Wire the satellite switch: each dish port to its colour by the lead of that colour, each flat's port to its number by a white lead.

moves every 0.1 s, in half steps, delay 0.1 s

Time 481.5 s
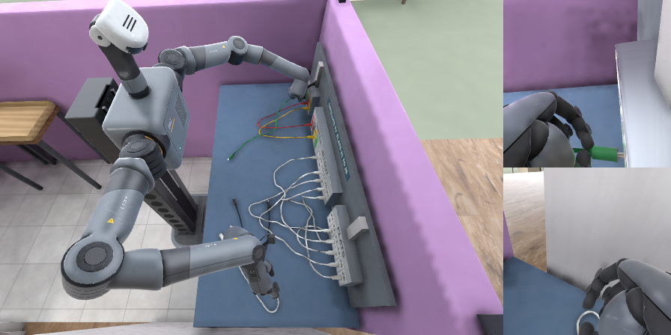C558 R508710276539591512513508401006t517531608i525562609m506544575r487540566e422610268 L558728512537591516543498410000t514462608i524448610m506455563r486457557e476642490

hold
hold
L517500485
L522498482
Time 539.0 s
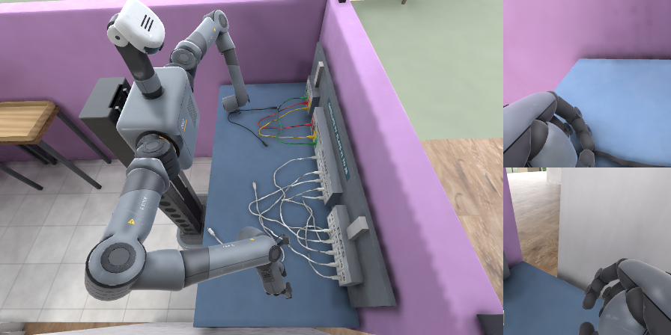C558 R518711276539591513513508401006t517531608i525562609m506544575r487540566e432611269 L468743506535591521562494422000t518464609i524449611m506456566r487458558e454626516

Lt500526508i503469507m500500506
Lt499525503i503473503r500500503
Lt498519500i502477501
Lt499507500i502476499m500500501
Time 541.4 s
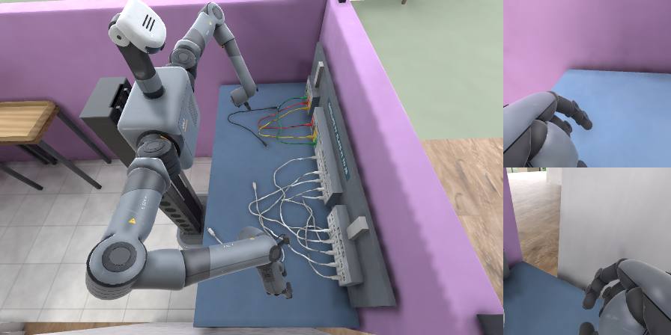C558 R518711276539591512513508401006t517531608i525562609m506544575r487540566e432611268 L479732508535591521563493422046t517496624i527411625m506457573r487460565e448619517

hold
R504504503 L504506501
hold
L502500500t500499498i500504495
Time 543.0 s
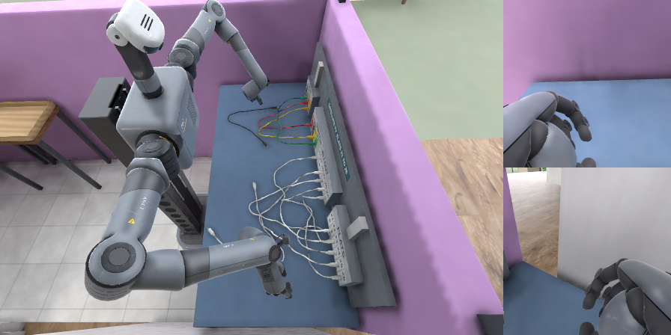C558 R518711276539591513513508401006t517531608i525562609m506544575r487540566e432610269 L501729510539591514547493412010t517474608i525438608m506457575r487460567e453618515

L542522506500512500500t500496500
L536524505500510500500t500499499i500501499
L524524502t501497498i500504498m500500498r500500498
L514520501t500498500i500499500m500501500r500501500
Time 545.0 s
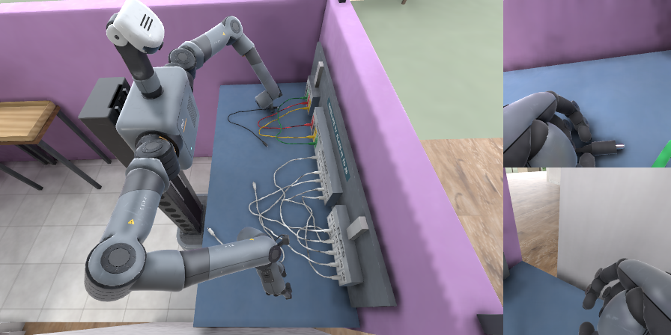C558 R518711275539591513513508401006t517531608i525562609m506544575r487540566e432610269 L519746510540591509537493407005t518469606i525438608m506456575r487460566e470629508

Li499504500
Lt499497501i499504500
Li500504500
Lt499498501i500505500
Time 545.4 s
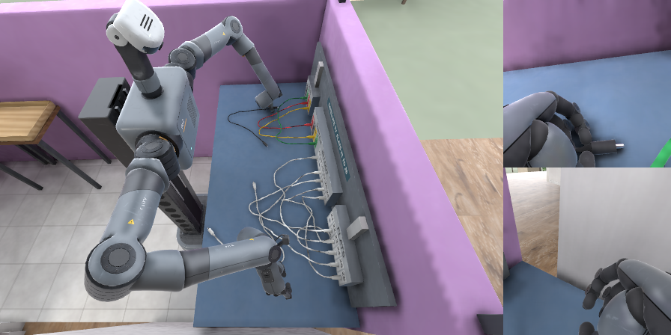C558 R518711275539591513513508401006t517531608i525562609m506544575r487540566e432610269 L519746510540591509537493407000t518466607i525443609m506456575r487460566e470629508

Lt499497501i500499500
Lt500497499i500504498m500500499
Lt501492496i499509494m500500497r500500497
Lt502488494i499514491
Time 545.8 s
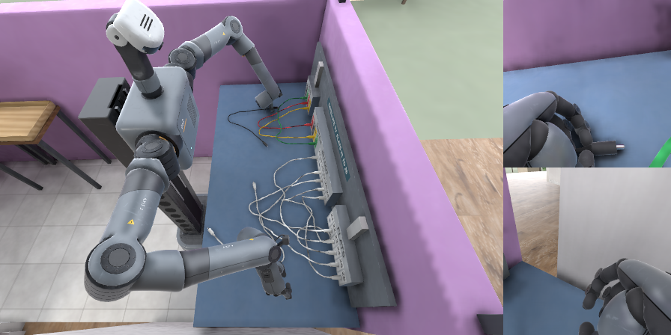C558 R518711275539591513513508401006t517531608i525562609m506544575r487540566e432610269 L519746510540591509537493407000t518465607i525444609m506456575r487460566e470629508

Lt502487494i499514491m500500497r500500497
Lm500500497r500500497
Lt502487495m500500497r500500497
Lm500500497r500500497
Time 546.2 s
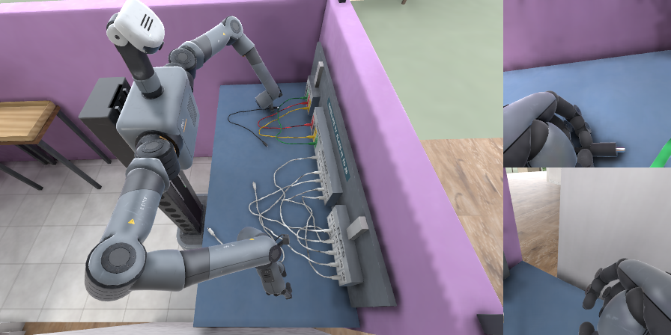C558 R518711276539591513513508401006t517531608i525562609m506544575r487540566e432610269 L519746510540591509537493407000t517464606i525447608m506456571r487460562e470630508

Lm500500497r500500497
hold
L496502501m500500497r500499498
L498486502
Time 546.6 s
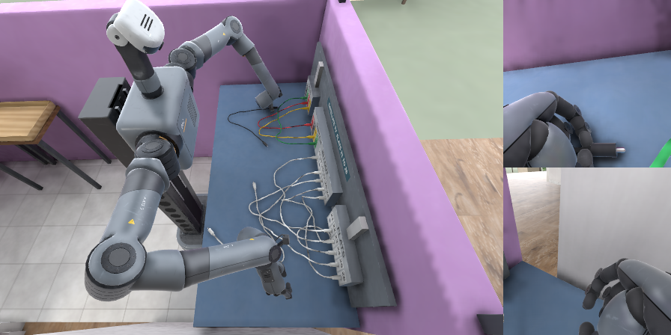C558 R518711276539591513513508401006t517531608i525562609m506544575r487540566e432610269 L519746510540591509537493407000t517464606i525447608m506456567r487460559e470630508

L500464502
L509436506498498500500t502491496i499510494m500499498r500499499
L517418509494494499500t502495498i499506497
L534416516488490500500t503494498i500507497r500499499
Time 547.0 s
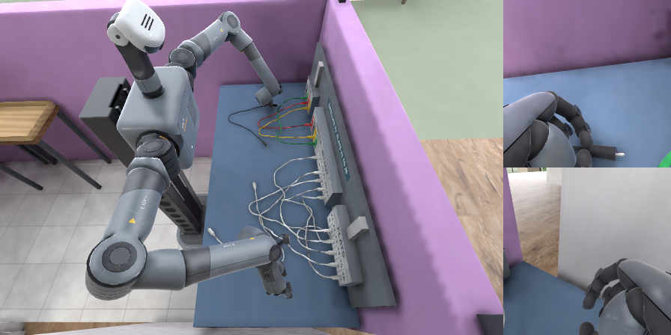C558 R518711276539591513513508401006t517531608i525562609m506544575r487540566e432610269 L520738511540591509537493408000t516463606i524447608m506456564r487459557e466624510

L551426524482484499500t503492497i499509495r500499499
L569448531478480498500t503493497i500508495
L583468536476478498500t503491497i499509495
L588496533476480496500t503490496i499510494
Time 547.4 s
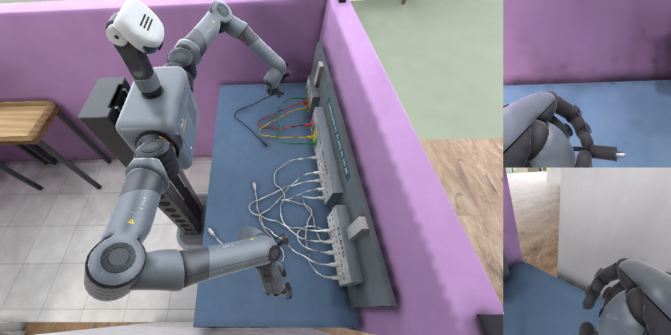C558 R518711276539591513513508401006t517531608i525562609m506544575r487540566e432610269 L530722516540592503547482414000t516463607i524447609m506455563r486457556e460618512

L585520526480482496500t503488495i499512493
L566532516489490496500t504486493i499513491e547536474
L541534508494496497500t504485492i499515490e537528478
L518522503
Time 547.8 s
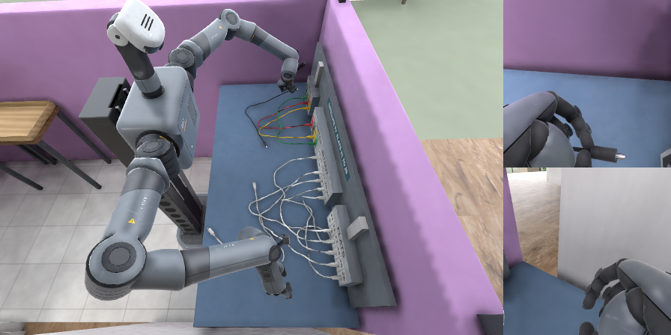C558 R518711276539591512513508401006t517531608i525562609m506544575r487540566e432610269 L547724521542591495557469424000t515463607i524448609m506455563r486457556e469624508

hold
L500502500t505487494i499512492
Lt504491497i499508495
L504502501t504493498i499507496
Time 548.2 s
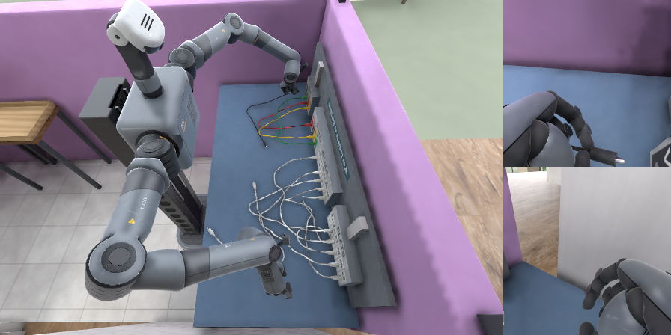C558 R518711276539591513513508401006t517531608i525562609m506544575r487540566e432610269 L550726521543590494557468425000t514462607i524449609m506455563r486457556e472627506

L526504501499498506500
L545508500496498509500
L537514499497498508500
L516518499t504491496i499509494
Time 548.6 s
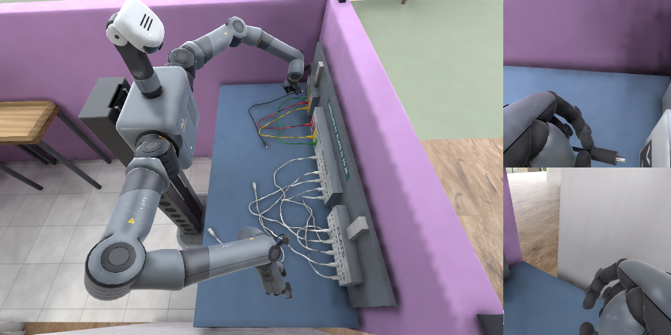C558 R518711276539591513513508401006t517531608i525562609m506544575r487540566e432610269 L555727521539592493559469426000t514463608i524448610m506455563r486457556e476630503

L502516500t504492496i499508495
hold
hold
L500502500
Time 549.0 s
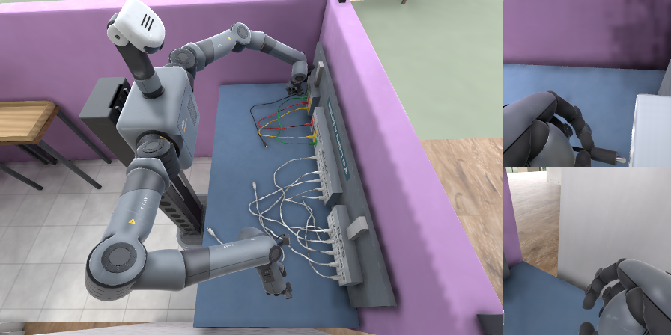C558 R518711276539591513513508401006t517531608i525562609m506544575r487540566e432610269 L557730521538592493560469426000t514463608i524448610m506455563r486457556e478633500

hold
hold
L502502498
L505500497
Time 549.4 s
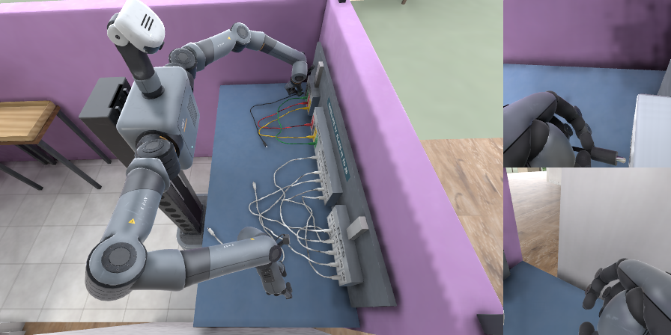C558 R518711276539591513513508401006t517531608i525562609m506544575r487540566e432610269 L557730521538592493560469426000t514463608i524448610m506455563r486457556e478633500

L509500498
L510502500
L510504500
L510500500
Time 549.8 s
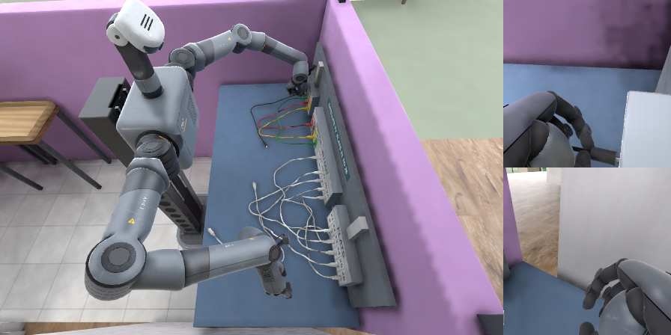C558 R518711276539591513513508401006t517531608i525562609m506544575r487540566e432610269 L558730521538592493560470426000t514463608i524448610m506455563r486457556e479634499

L508498499499500496500t505491496i500509494
L510496500495500493500t505489495i499511493
L510494500496502491500t505488494i499512492
L511494498496502491500t506487493i499513491
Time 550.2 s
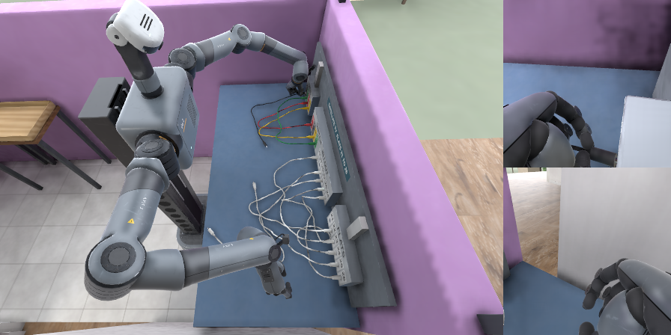C558 R518711276539591513513508401006t517531608i525562609m506544575r487540566e432610269 L559729521540591492559467426000t513462607i524448610m506455563r486457556e479634500

L511496498t506485492i499515489
L511498496
hold
Lt507485492i499516489
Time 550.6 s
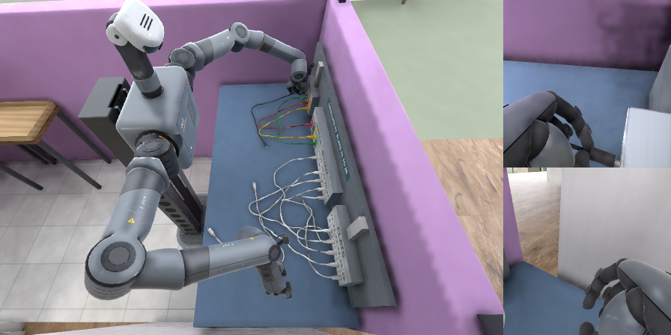C558 R518711276539591513513508401006t517531608i525562609m506544575r487540566e432610269 L559728522543590490558464427000t513461607i524448610m506455563r486457556e478633501

hold
hold
L514498490
L516498489
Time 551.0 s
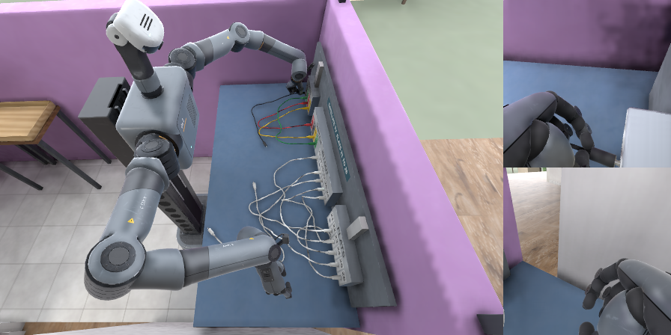C558 R518711276539591513513508401006t517531608i525562609m506544575r487540566e432610269 L559728522543590490558464427000t513461607i524448610m506455563r486457556e478633501

L519496487
L521496486
L523496484
L523498486498502498500
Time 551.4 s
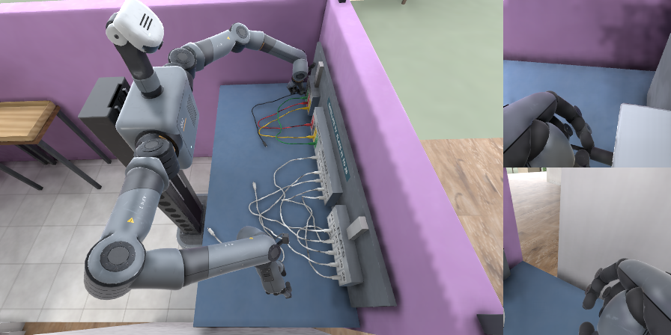C558 R518710276539591512513508401006t517531608i525562609m506544575r487540566e432610269 L560728521543590490558465427000t513461607i524447610m506455563r486457556e478634500

L525498486
L527498485
R505506497 L527498485
L526498482
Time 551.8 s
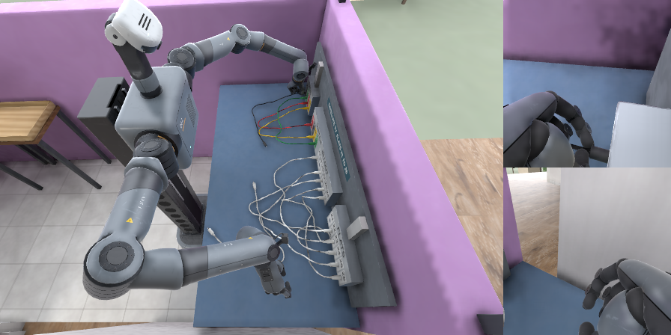C558 R518710276539591513513508401006t517531608i525562609m506544575r487540566e432610269 L561728521543590490559464427000t513459607i525446611m506455563r486457556e479634499

L517500487
L506500489
L500500490
L494500491
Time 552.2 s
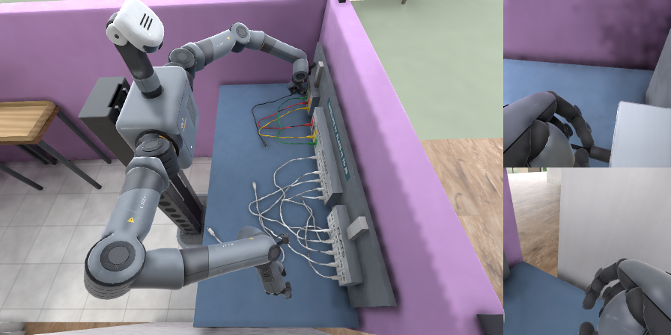C558 R518711276539591512513508401006t517531608i525562609m506544575r487540566e432610269 L561728520544590490558464427000t513459607i525446611m506455563r486457556e478634500

L493500493
R500502500 L495500495
hold
R502502500 L497500495t506485491i498519487
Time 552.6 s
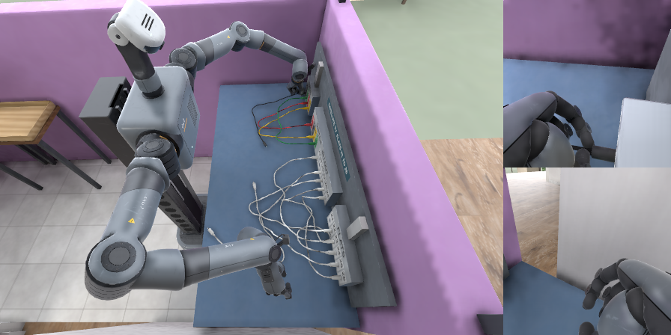C558 R518711276539591512512508401006t517531608i525562609m506544575r487540566e432610268 L560728520544589490557464427000t514460608i524446611m506455563r486457556e478633501

hold
R500502500 L497500495t506485491i499518487
R498502500 L499500496t505491493i499511490m500501503r500501503
L501500496t504502498i500499495m500502507r500501505
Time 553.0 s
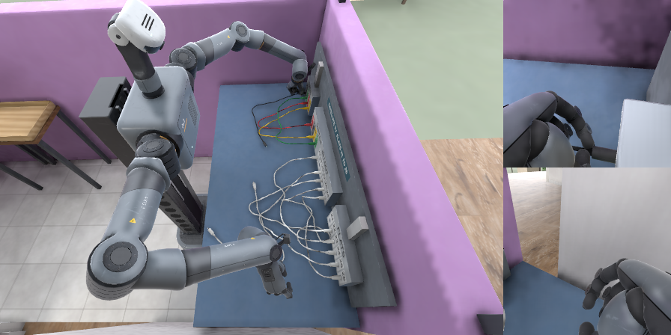C558 R519711276539591512513508401006t517531608i525562609m506544575r487540566e432610268 L560728520543589490557463427000t513460608i524447611m506455563r486457556e477633501

L501496496t504509500i501490498m500500507r500503507
L498490498t504510500i501489499m500500506r500502507
R498502498 L486476497t502509501i501490501m500500506r500501506
R498502498 L471464491500502500500t500504500i500497500m500500504
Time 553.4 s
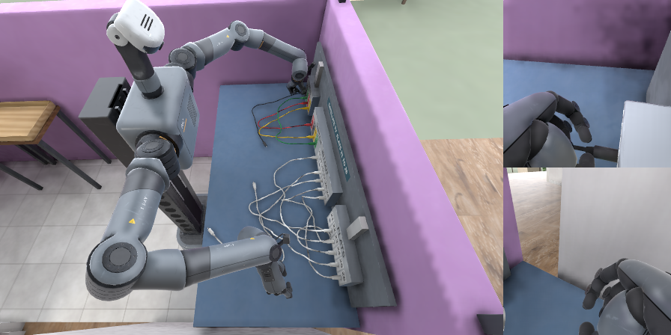C558 R518711276539591513513508401006t517531608i525562609m506544575r487540566e433610269 L560726520544589489557463427006t518469607i525437608m506456572r487460565e477632502

L448460472504514501500t500501500
L430462450508526501500t500499500i500501500
L423470435510536502500
L426478425510542502500
